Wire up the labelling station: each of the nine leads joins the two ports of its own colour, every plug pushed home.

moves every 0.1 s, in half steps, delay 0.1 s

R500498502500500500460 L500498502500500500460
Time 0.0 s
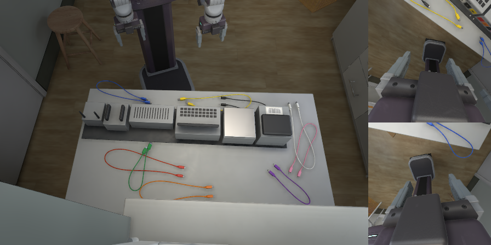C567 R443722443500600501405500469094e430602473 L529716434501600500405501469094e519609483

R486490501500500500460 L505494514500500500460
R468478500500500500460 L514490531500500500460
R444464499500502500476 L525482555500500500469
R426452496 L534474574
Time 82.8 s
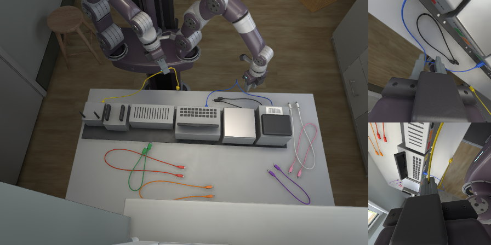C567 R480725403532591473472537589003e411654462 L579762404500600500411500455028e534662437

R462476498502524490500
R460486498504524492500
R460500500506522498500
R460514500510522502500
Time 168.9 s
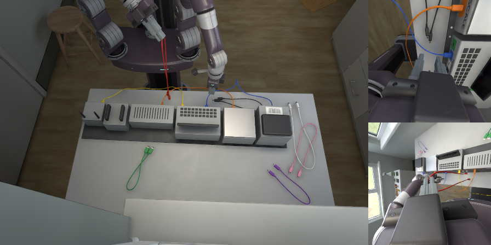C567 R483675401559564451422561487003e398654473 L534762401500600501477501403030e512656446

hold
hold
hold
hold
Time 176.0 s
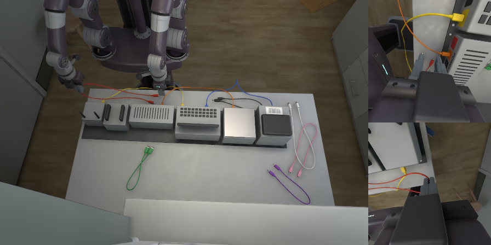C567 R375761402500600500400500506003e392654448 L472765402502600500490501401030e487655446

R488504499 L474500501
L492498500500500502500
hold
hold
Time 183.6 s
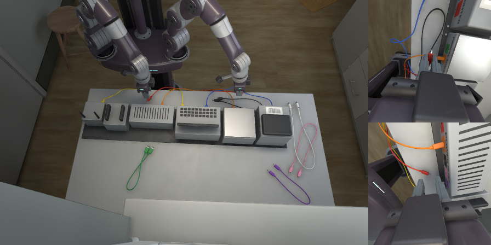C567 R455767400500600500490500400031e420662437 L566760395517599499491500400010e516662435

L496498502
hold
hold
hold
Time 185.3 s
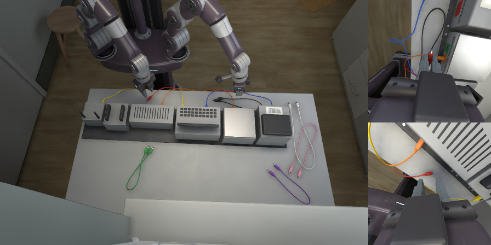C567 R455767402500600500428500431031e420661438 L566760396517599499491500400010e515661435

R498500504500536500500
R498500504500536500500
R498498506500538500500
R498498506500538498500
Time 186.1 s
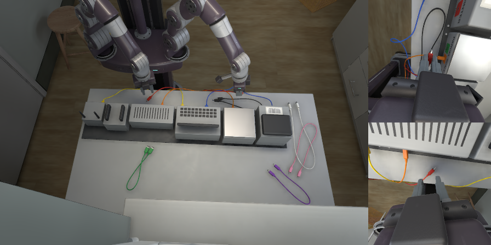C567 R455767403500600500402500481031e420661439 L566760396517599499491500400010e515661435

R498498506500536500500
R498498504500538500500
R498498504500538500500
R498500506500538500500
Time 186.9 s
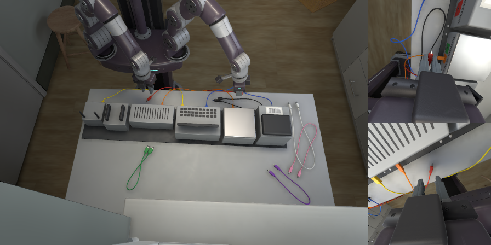C567 R455767405500600500407500537031e419661440 L566760396517599499491500400010e515661435

R498500506500534500500
R498500504500528500500
R498498502500516500500
R498498502500506500500
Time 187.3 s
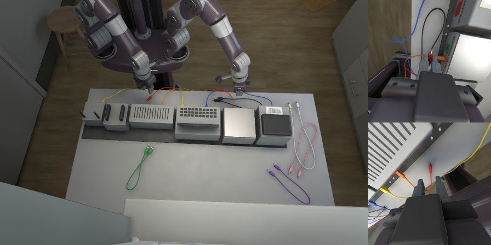C567 R456767406500600500418500558031e419661440 L566760396517599499491500400010e515661435

hold
hold
R496516500500500500494
R496534500500502500500
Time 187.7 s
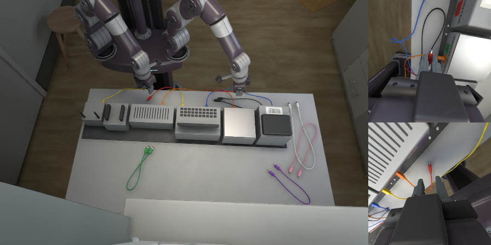C567 R456767406500600500419500559030e420661439 L566760396517599499491500400010e515661435

R496552500500504498500
R494562502500506498500
R494558502
R496546502500502500500
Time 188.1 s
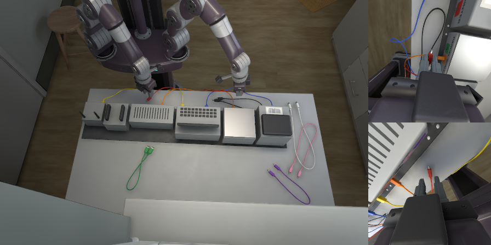C567 R455779406500600501421499561025e425666434 L566760396517599499491500400010e515661435

R498536500
R498528500
R498514502
R498504502498500500486
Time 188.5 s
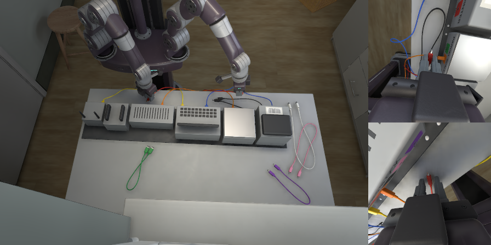C567 R454786406500600501421499562025e428669431 L566760396517599499491500400010e515661435

R498504502
R500510502
R500514500 L498498502
R498512500
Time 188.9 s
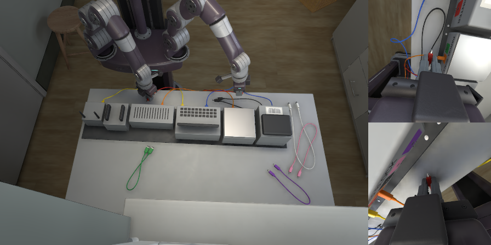C567 R454788406499600500421499562012e429671430 L566760396517599499491500400010e515661435

R498512500
R498512500500500500494 L498498500
R498512500500500500494
R498512500500500500494
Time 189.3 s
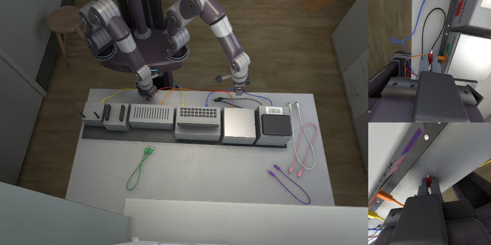C567 R454788406500600500421499562011e429671430 L566760396517599498491500400010e515661435

hold
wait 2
R500490500500498500500 L508500500500514500500
R502468500500492500500 L520502499500528502500
R510438498500480498500 L526502501502534502500
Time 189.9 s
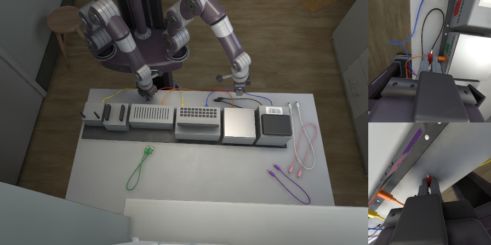C567 R455787406499600500420499561011e429670430 L567761396517599498484500401010e516662435

R518424497500470500500 L526502503502538500500
R536428494500464500500 L526504503500538500500
R552444490500462500500 L528504503500538500500
R567468485500462500500 L530504501500538500500
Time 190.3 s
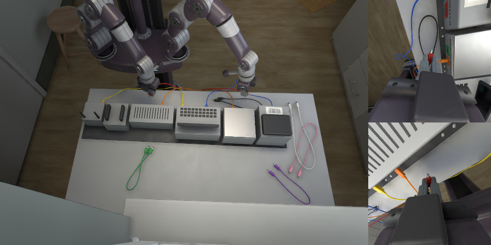C567 R462771404500600500407500538010e425664436 L574762396514599494454501411010e522664434

R575490480500462500500 L528506501500538500500
R577506480500462500500 L528506501500538500500
R571512481500466498500 L528504503500540500500
R553524479500476498500 L528502503500540498500
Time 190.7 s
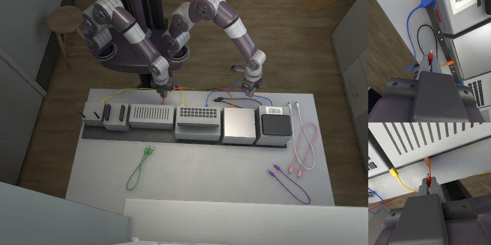C567 R479771400499600500401499511011e435671432 L581764396511599491431501428010e527667434

R531534479500488498500 L528504501498538498500
R513538481 L526504501498538498500
R501536484 L528502503498540498500
R498520490498500498500 L528504503498540496500
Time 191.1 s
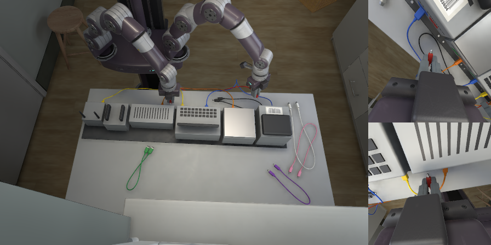C567 R483779395499600501400499506011e441677428 L587765396508599487413500451010e532670434

L528504503498538496500
L526504503498538496500
L528504503498538496500
R498500502 L530504501498538496500
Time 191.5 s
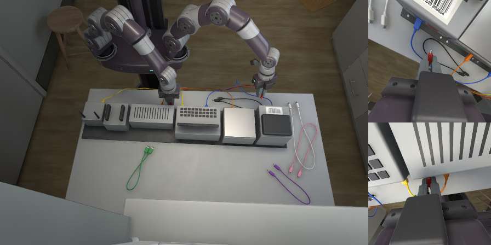C567 R483780395500600500400500506011e441677427 L593766396506598484403502475010e536672434

L528504503498538496500
L524502501498534494500
L520500503498528494500
L510500502498516498500
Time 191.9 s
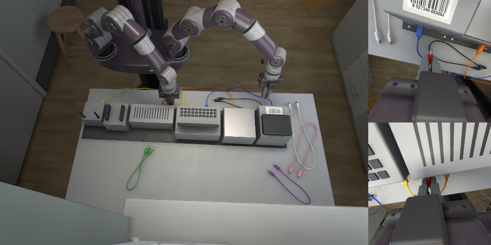C567 R483780395500600500400500506011e441677427 L599768396504598481400504501010e541676434

L502498502
hold
hold
hold
R496498494
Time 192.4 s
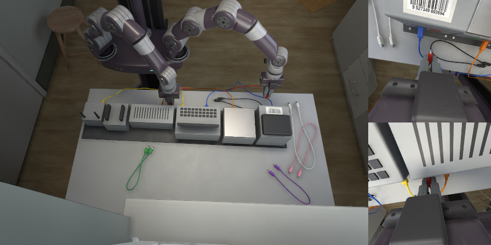C567 R483780395500600500400500506011e441677427 L600768396503598480400504505010e542677434

R493498488
R495498488
R498500490
R497500488
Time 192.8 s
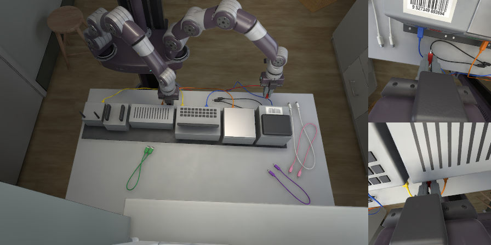C567 R482780393500600500400500506011e440678426 L600768396503598480400504505010e542677434

R497498486
R497496484
R497498482
R497498482
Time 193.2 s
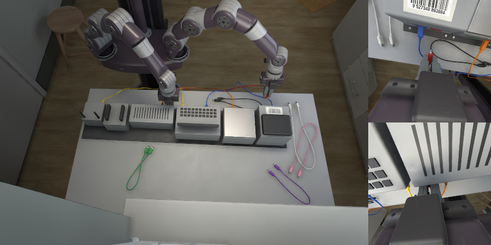C567 R482780391500600501400500506011e441679424 L600768397503598480400504505010e542677434

hold
hold
R497498478
R497498474
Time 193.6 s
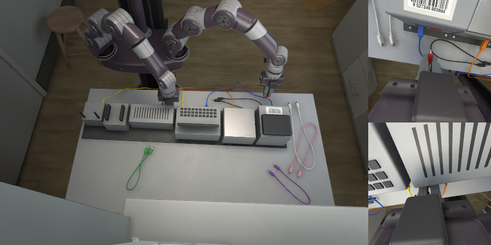C567 R482780391500600502400500506011e441679424 L600768397503598480400504505010e542677434

R495498474
hold
hold
R497498476
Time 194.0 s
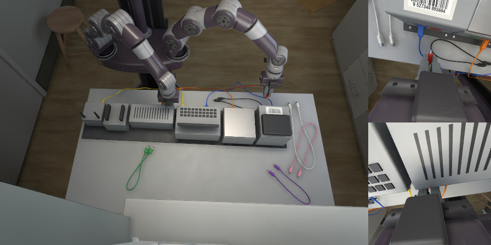C567 R482780390500600502400500505011e440680423 L600768397503598480400504505010e542677434

R497496474
hold
hold
R497498486
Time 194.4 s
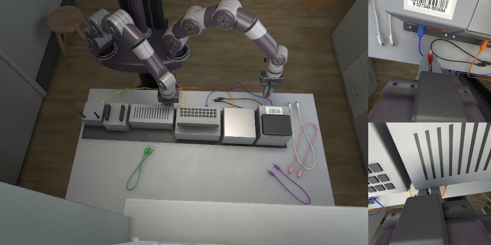C567 R482780390499600502400499505011e441680423 L600767397503598480400504505010e542677434

R498498498
R498496500
R496496500498500500513
hold
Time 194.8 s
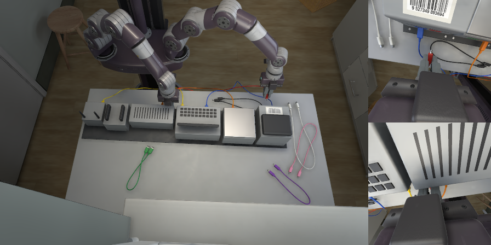C567 R482780390500600501400500506015e440679424 L600768396503598480400504505010e542677434

hold
hold
hold
hold
hold
